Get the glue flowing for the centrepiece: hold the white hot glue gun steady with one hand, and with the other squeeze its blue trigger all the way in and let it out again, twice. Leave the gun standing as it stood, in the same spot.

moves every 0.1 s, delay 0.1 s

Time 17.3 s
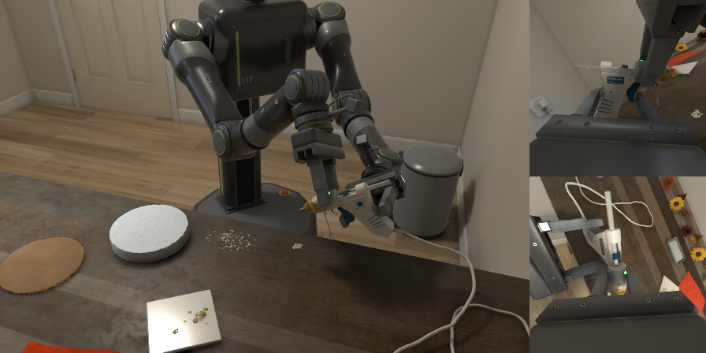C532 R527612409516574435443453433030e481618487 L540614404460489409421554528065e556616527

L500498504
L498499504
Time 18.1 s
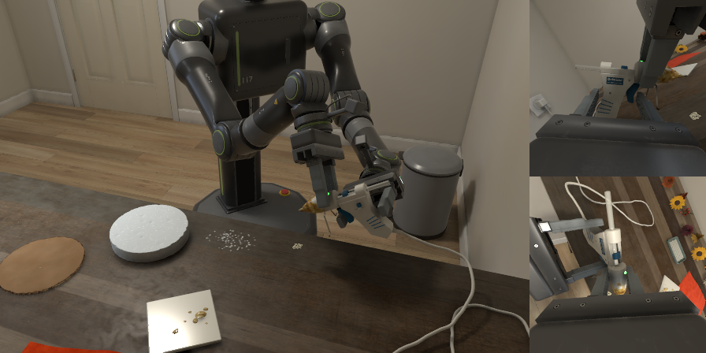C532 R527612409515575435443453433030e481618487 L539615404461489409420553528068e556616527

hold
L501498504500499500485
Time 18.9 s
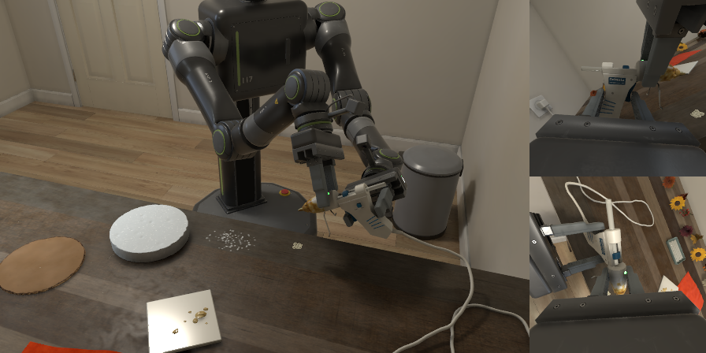C532 R527612409515575435444452432030e481618487 L540614403460490409421555528049e556615527

L501497504500499502490
hold
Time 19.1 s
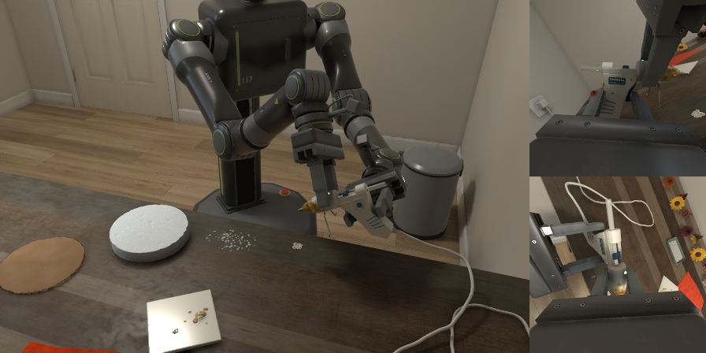C532 R527612409515575435444452432030e481618487 L540614403460490409421555528049e557615527

hold
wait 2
L500497504500499502516
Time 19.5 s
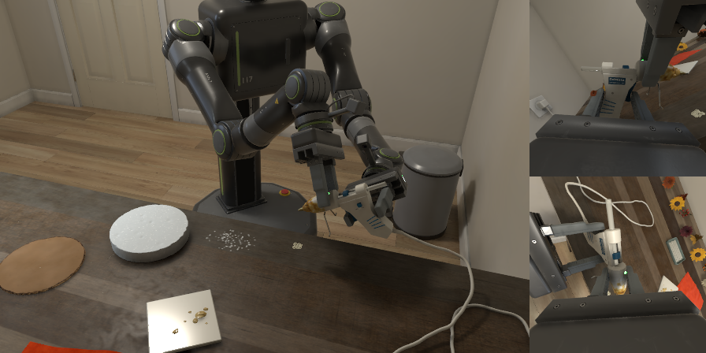C532 R527612409515575435444452432030e481618487 L540614403460490409421555528049e557615527

hold
hold
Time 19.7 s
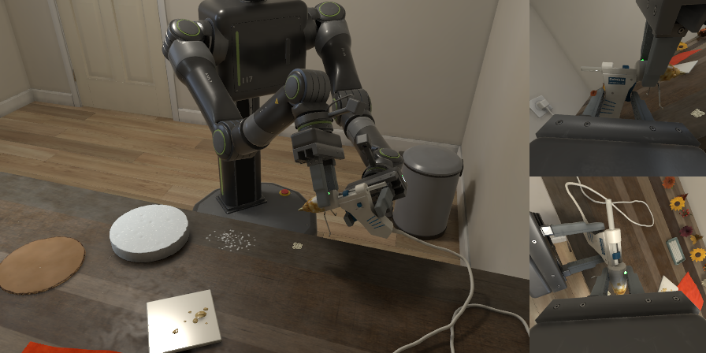C532 R527612409515575435444452432030e481618487 L540614404460490409422555528049e557616527

hold
hold
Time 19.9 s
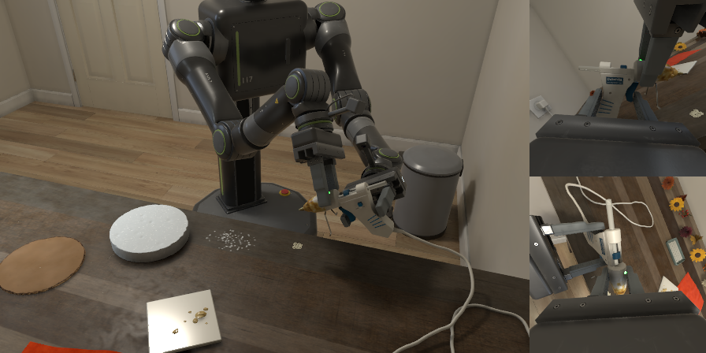C532 R527612409515574435444452433030e481618487 L540614404460490409421555528064e556616527

hold
L500498504
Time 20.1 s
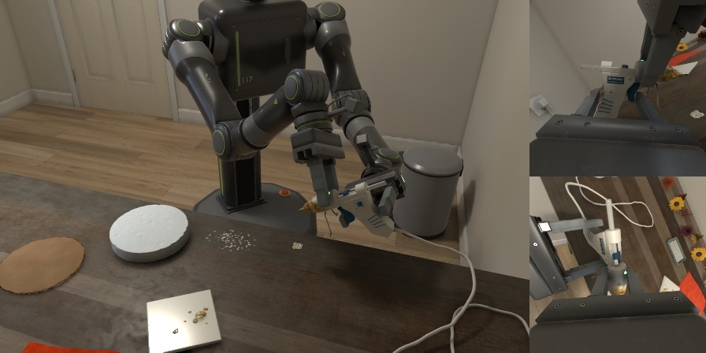C532 R527612409516574435443453433030e481618487 L540614404461490409421554528065e556616527

L498499504
L497499504499500501503
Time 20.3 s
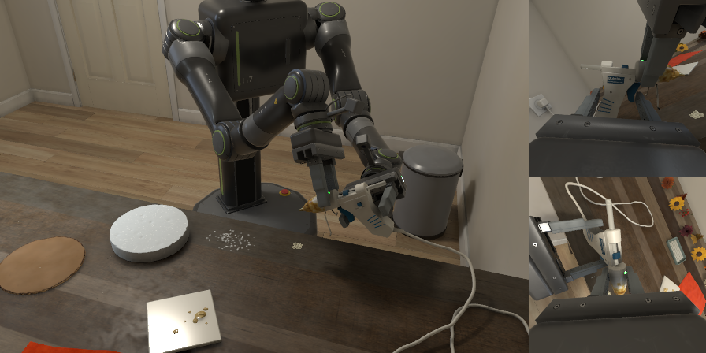C532 R527612409516574435443453433030e481618487 L540614404461490409420554528065e556616528

hold
L500498506500500500500
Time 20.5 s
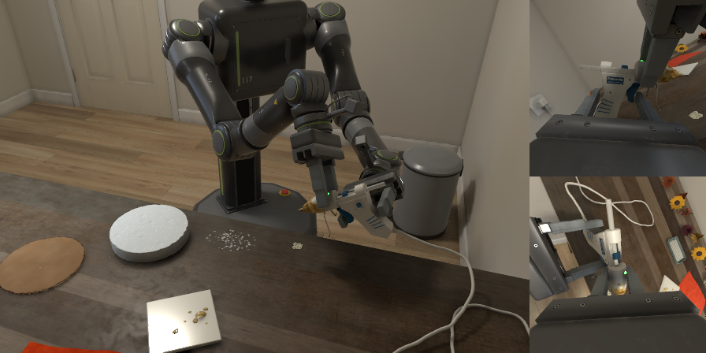C532 R527612409515575435443453433030e481618487 L540615404461489409420553528065e556616527

L502499509
L504500515
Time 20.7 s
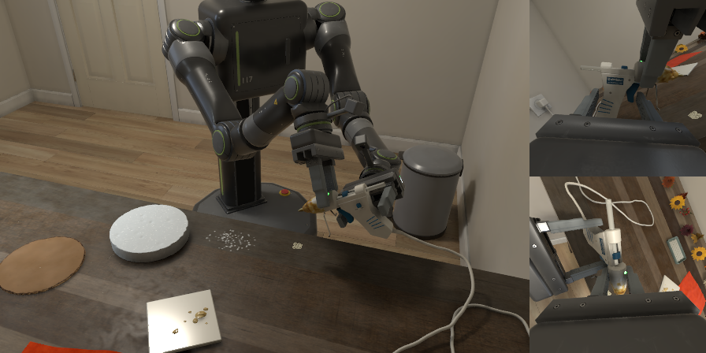C532 R527612409515575435443453433030e481618487 L540615405461489409420553528068e556618529

L507500521
R498499500499499500500 L510501528
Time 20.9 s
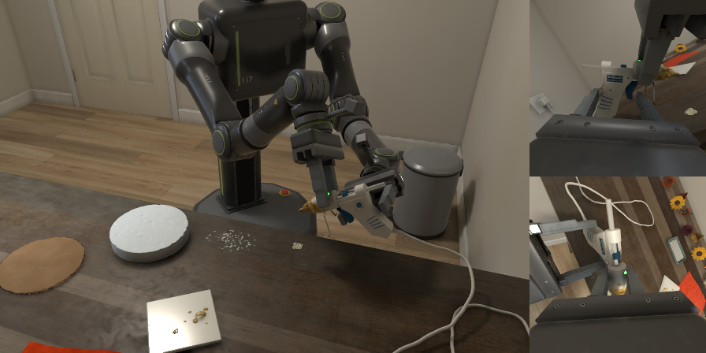C532 R527612409515575435443453433030e481618487 L541615407461489409420553528068e556621530

R494500496499497500500 L514502535
R488502490500495500500 L515503538
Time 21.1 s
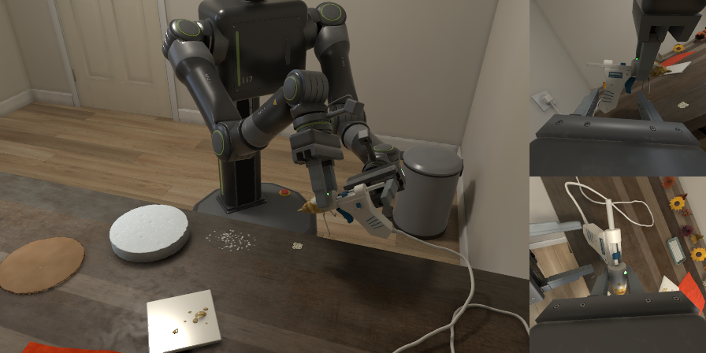C532 R526613408516574435445452432030e479618486 L545616416461489409420553528068e556633538

R481504484500492500500 L514502537
R474506479499489500500 L511501531
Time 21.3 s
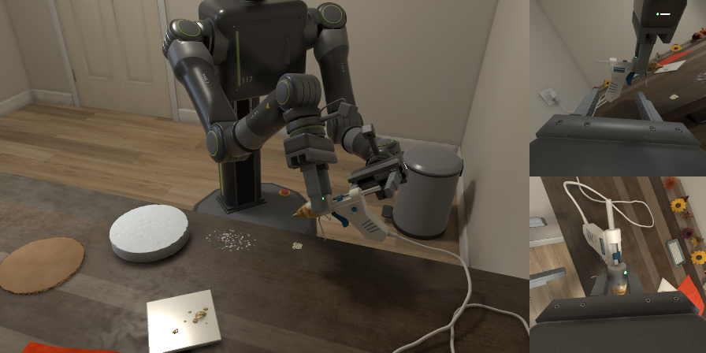C532 R523613406519575436447453429030e477618485 L547617422461489408420553528068e556637541

R468507474499487500500 L507501522
R466508472499486500500 L504500512
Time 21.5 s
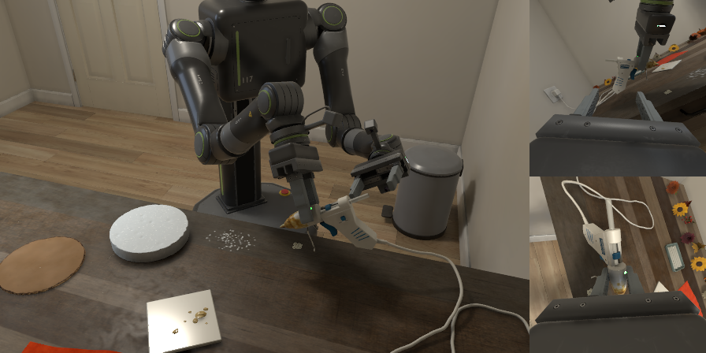C532 R517615400524574438454452425030e470618482 L550617428461489408420553528068e557642546

R466509471499485500500
R466509471499485500500 L500498502
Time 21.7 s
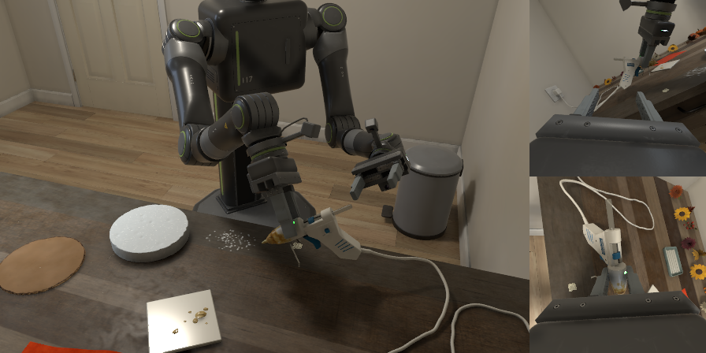C532 R509618393531574441463452421030e461617479 L550618429461489409420553528068e557644549

R466508472498485500500
R467507474498486499500
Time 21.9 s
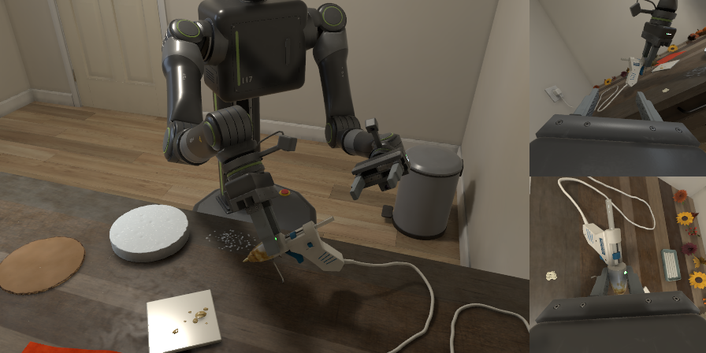C532 R502620387538574444473451417030e454614476 L550617429461489409420553528068e557644549

R470509476499487499500
R474510480499489500500
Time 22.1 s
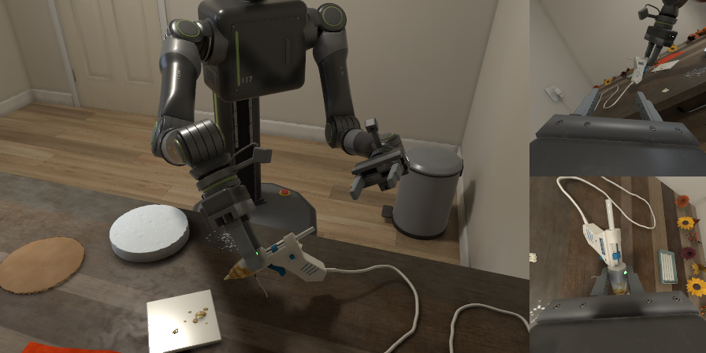C532 R493623379545573449484451414030e446607473 L550617429461489409420553528068e557644549

R481510485499492500500
R489509492499496500500
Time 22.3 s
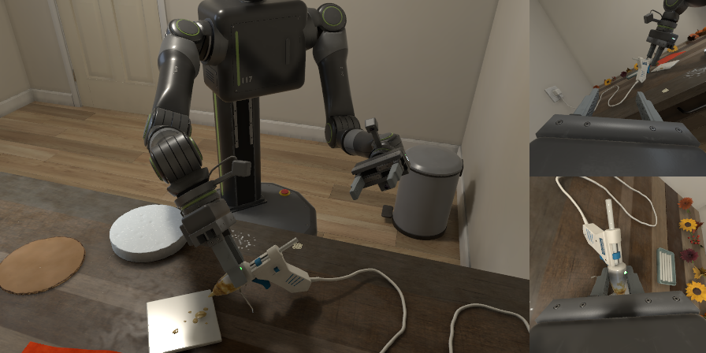C532 R489625376548573451489450414030e445605472 L550617429461489409420553528068e557644549

R495508498499498501500
R498506501
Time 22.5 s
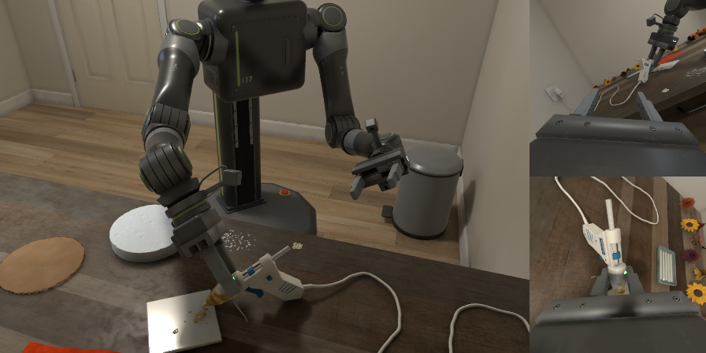C532 R487628374549573453491450414030e445601471 L550617429461489409420553528068e557644549

R500502502500500500500
R500501503
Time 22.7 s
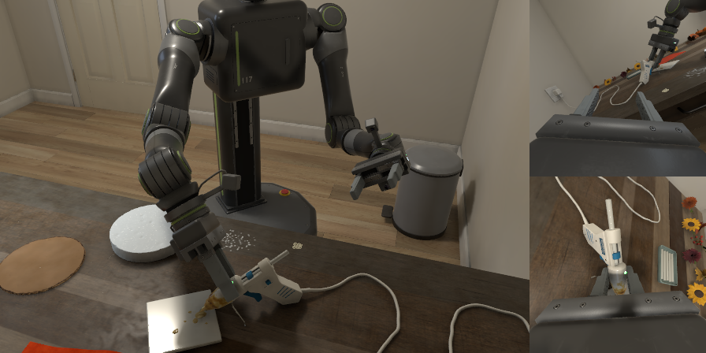C532 R487629374549573453492450414030e445601471 L550617429461489409420553528068e557644549

hold
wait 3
L500499500
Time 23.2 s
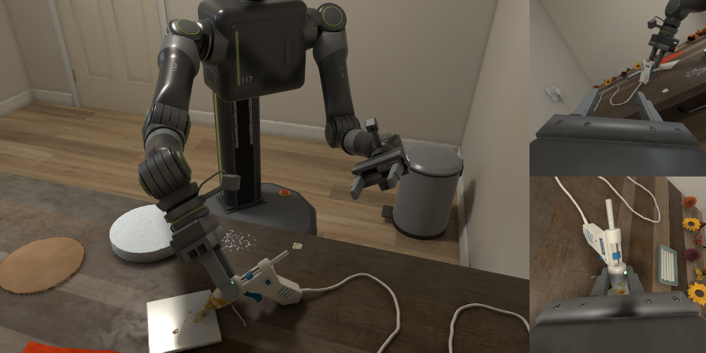C532 R487629374549573452491450414030e445602471 L550617429461489409420553528068e557644549

hold
hold
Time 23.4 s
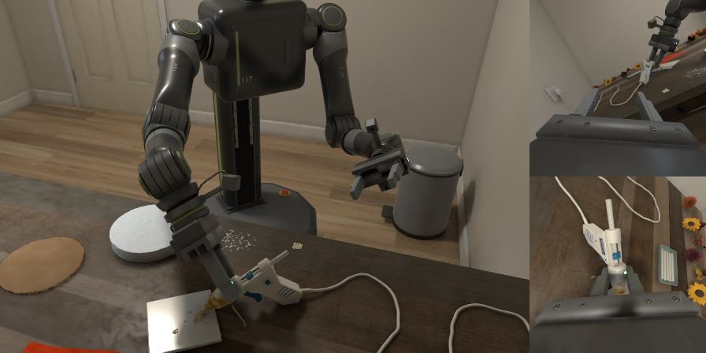C532 R487629374549573453491450414030e445601471 L550617429461489409420553528068e557644548

hold
R500498503
hold
R500498502
hold
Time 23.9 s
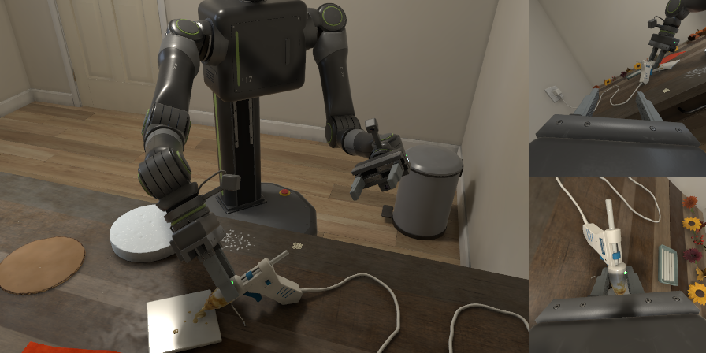C532 R487629374549573453491450414030e445601471 L550617429461489409420553528068e557644548

R500499502499500500522
hold
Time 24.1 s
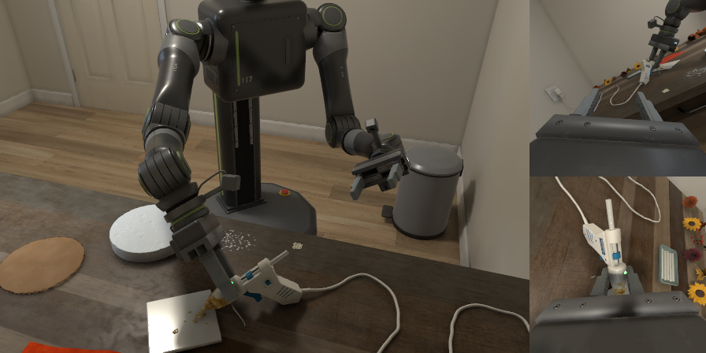C532 R487629374549573453491450414030e445601471 L550617429461489409420553528068e557644548

hold
hold
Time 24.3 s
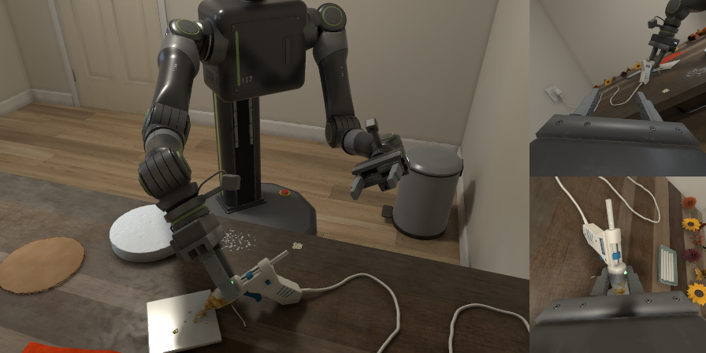C532 R487629374549573452491449414030e445602471 L550617429461489409420553528068e557644548

hold
R501498502500500500500
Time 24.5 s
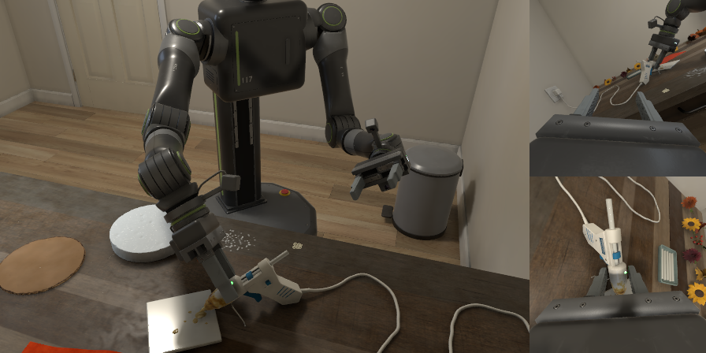C532 R487629374549573452491450414052e445602471 L550618429461489409420553528068e557644548

hold
hold
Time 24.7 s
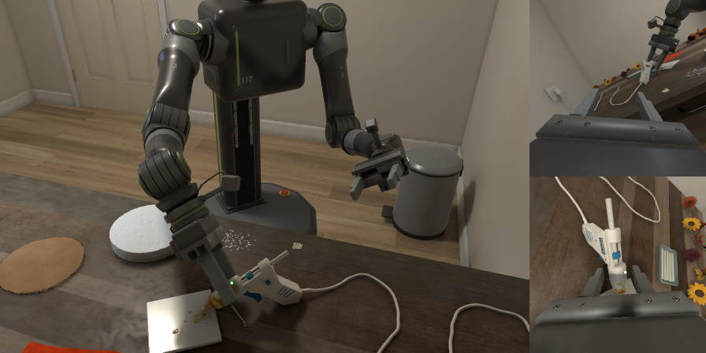C532 R487629374549573452491450414052e445602471 L550618429461489409420553528068e557644548

R499498504
R498497505
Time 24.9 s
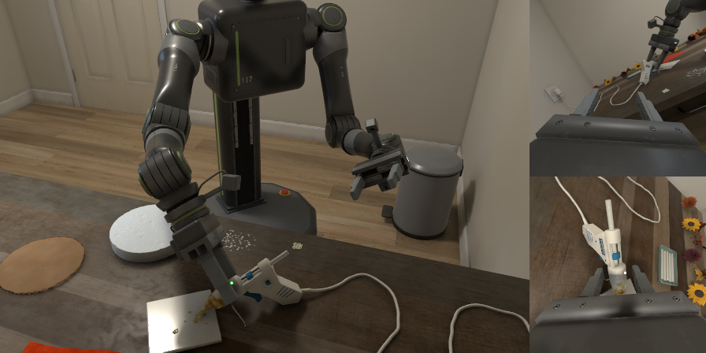C532 R487629374549573452492450414052e445601471 L550617429461489409420553528068e557644548

R496493507
R492486510500500500500
